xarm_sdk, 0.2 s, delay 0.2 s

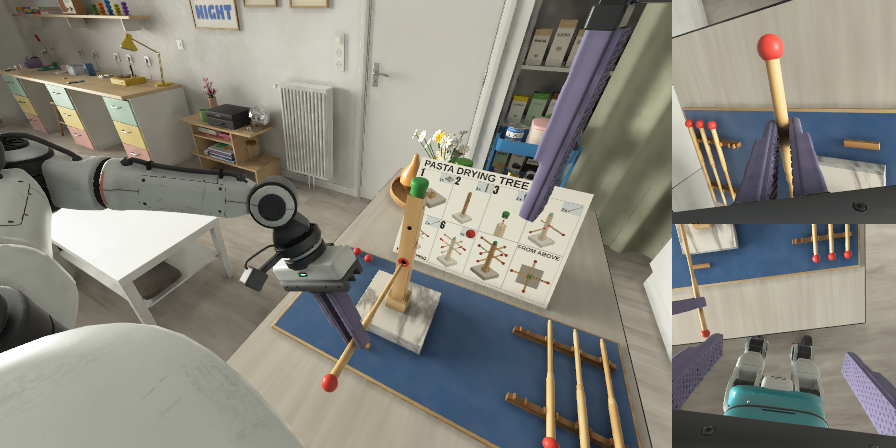R 372 22 509, 0 0 -100, 0 -100 0, 128. L 357 242 190, 15 -48 -87, -21 84 -50, 12. Base. Head 45 36. Camera 132 62 626, 57 57 -59, 71 -71 0
right.set_servo_cartesian([371.7, 21.6, 509.3, -180.0, 0.0, 0.0])
right.set_gripper_position(850)
left.set_servo_cartesian([356.9, 241.6, 190.2, -150.0, 1.6, -164.9])
left.set_gripper_position(78)
base.move(0.0, 0.0, 0.0)
head.move(45.1, 35.9)

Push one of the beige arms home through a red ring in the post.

right.set_servo_cartesian([371.8, 21.4, 509.6, -180.0, 0.0, 0.0])
left.set_servo_cartesian([366.3, 243.1, 190.0, -150.0, 1.7, -164.9])
left.set_gripper_position(2)
base.move(-0.1, 0.0, 0.0)
head.move(45.1, 36.0)
